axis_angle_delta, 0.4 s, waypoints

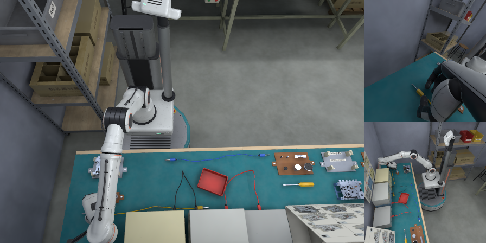R 641 -177 20, 12 -23 -97, -92 -39 -2, 10, tips 24 44 154, 25 90 156, 9 61 105, -14 57 93, -30 55 85. Base. Camera 731 223 1164, -44 1 -90, 1 100 1

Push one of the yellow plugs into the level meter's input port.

position: 0.2 -0.8 -2.1; rotation: -0.45 0.83 0.32 1.6; gripper: 0.5; thumb: 0.0 0.5 0.0; index: 0.0 -0.5 0.0; middle: 0.0 0.0 0.0; ring: 0.0 0.0 0.0; little: 0.0 0.1 -0.1
base: 0.0 0.1 0.0
